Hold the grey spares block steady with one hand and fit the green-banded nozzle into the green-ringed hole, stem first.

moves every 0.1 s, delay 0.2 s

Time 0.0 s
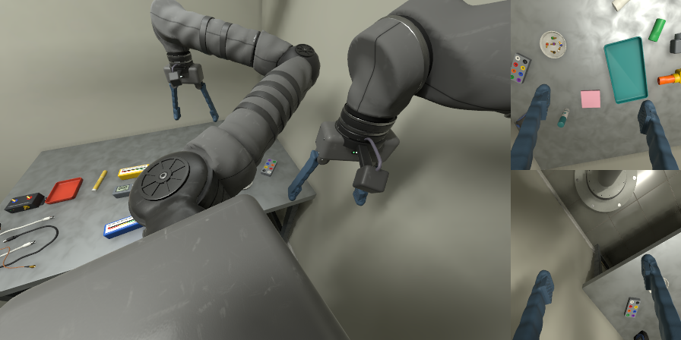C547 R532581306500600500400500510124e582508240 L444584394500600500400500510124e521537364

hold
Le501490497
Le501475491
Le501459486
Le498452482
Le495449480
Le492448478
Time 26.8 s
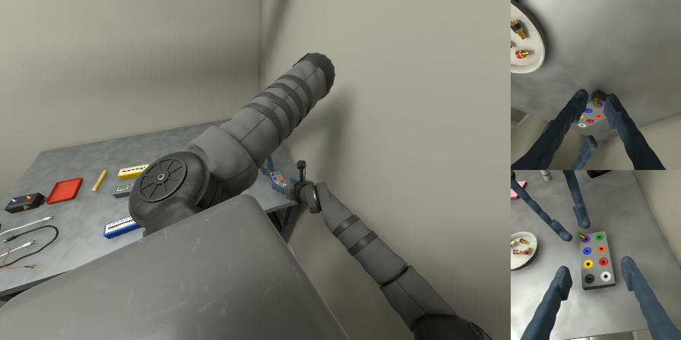C547 R526650371477564573595500530072e575603248 L512653391538588473560499580025e526539361

L501501500497490496500
hold
hold
hold
L500504500500498500493
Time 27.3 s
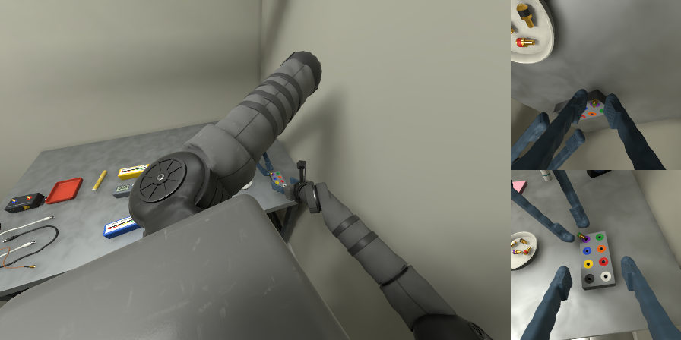C547 R526650371477564573595500530072e575603248 L513654391547585475547500588025e522539364

L501507499500497500500
L501509499500497500500
L501508499
hold
hold
hold
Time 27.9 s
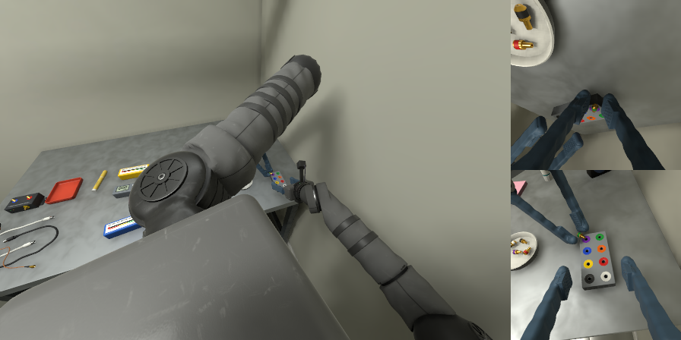C547 R526650371477564573595500530072e575603248 L513656391548585476544500590018e523542364

hold
hold
hold
L500500500500500500489
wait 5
L500501500500500500497
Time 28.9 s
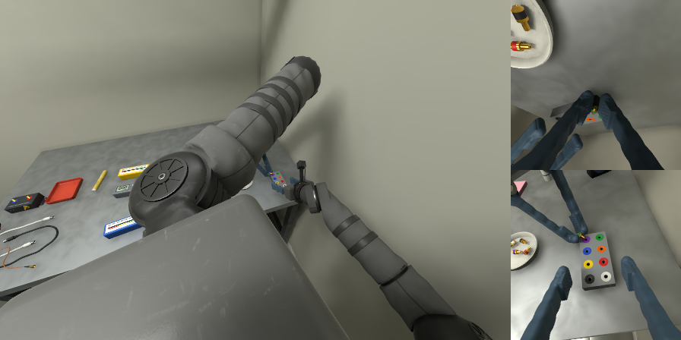C547 R526650371477564573595500530072e575603248 L513657391548585476544500590008e523542364

hold
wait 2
L500495500499498500500
L500491500498495501500
L500489500496489503500
L501491500493484504500
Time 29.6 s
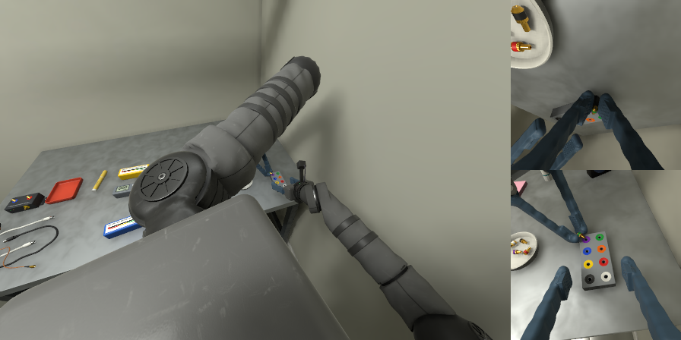C547 R526650371477564573595500530072e575603247 L513656391548585477542501591007e523541364

R500501500 L501494500491480506500
L500495500491479507500
L502495500491479508500
L502495501491480508500
L502495500491480509500
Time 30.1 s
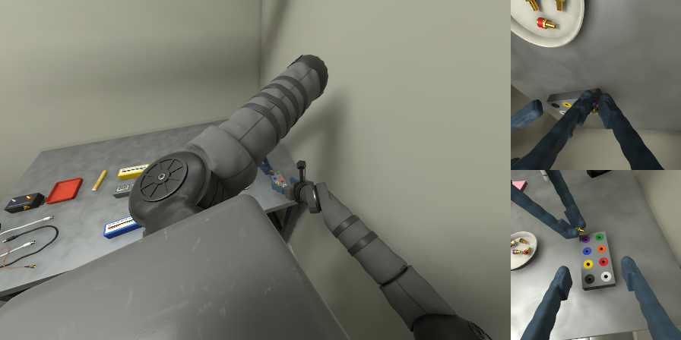C547 R526650371477564573595500530072e575603248 L513653391547586480519513597007e528541360

L501495500491480509500
L502495500491480510500
L502496500491481510500
R500501501 L503496500490481510500
L503496500490481510500e513507488
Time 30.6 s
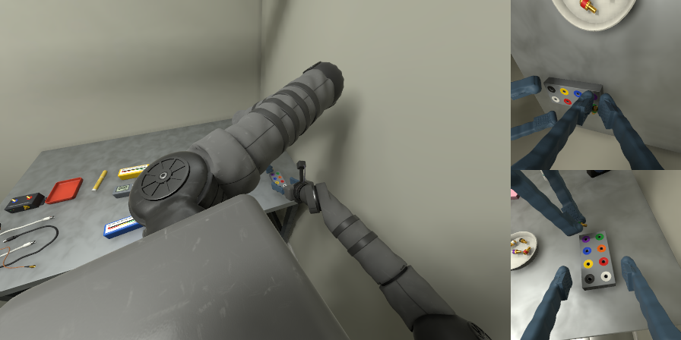C547 R526650371477564573595500530072e575603248 L514650391540590481487526596007e535544354

L503496500490481510500e511507489
L503497500490481511500e510508490
L503497499489482510500
L503497499489482510500
L504496499489482510500
